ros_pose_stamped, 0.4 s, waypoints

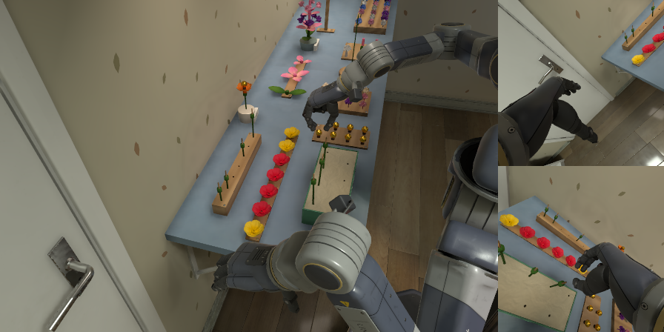R 482 -125 208, 1 -1 -100, 97 25 1, 19, tips 14 30 124, 24 64 125, 6 64 125, -10 40 66, -21 39 59. L 334 422 303, 0 0 -100, -100 0 0, 96, tips 15 12 123, 21 -106 124, 4 -106 125, -13 -107 122, -28 -104 102. Base. Camera 148 676 872, 43 -59 -69, -84 -54 -6
right_pose: {position: {x: 0.4819, y: -0.1255, z: 0.2081}, orientation: {x: 0.612, y: 0.791, z: 0.001, w: 0.005}}
right_gripper: {position: 0.0194}
right_thumb: {thumb_x: 0.0145, thumb_y: 0.0298, thumb_z: 0.1243}
right_index: {index_x: 0.0238, index_y: 0.0642, index_z: 0.1254}
right_middle: {middle_x: 0.0061, middle_y: 0.0642, middle_z: 0.1255}
right_ring: {ring_x: -0.0098, ring_y: 0.0405, ring_z: 0.0656}
right_little: {little_x: -0.0211, little_y: 0.0393, little_z: 0.0592}
left_pose: {position: {x: 0.3338, y: 0.4215, z: 0.3031}, orientation: {x: 0.707, y: -0.707, z: -0.001, w: 0.000}}
left_gripper: {position: 0.0960}
left_thumb: {thumb_x: 0.0150, thumb_y: 0.0120, thumb_z: 0.1231}
left_index: {index_x: 0.0211, index_y: -0.1057, index_z: 0.1242}
left_middle: {middle_x: 0.0040, middle_y: -0.1062, middle_z: 0.1253}
left_ring: {ring_x: -0.0125, ring_y: -0.1069, ring_z: 0.1215}
left_little: {little_x: -0.0281, little_y: -0.1044, little_z: 0.1022}
base: {forward: 0.0000, left: 0.0000, turn_left: 0.000}

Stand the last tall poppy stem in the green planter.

right_pose: {position: {x: 0.6302, y: -0.1503, z: 0.1973}, orientation: {x: 0.612, y: 0.791, z: 0.001, w: 0.005}}
right_gripper: {position: 0.0191}
right_thumb: {thumb_x: 0.0147, thumb_y: 0.0304, thumb_z: 0.1243}
right_index: {index_x: 0.0238, index_y: 0.0639, index_z: 0.1255}
right_ring: {ring_x: -0.0099, ring_y: 0.0408, ring_z: 0.0652}
right_little: {little_x: -0.0217, little_y: 0.0393, little_z: 0.0595}
left_pose: {position: {x: 0.3344, y: 0.4214, z: 0.3030}, orientation: {x: 0.707, y: -0.707, z: 0.000, w: 0.001}}
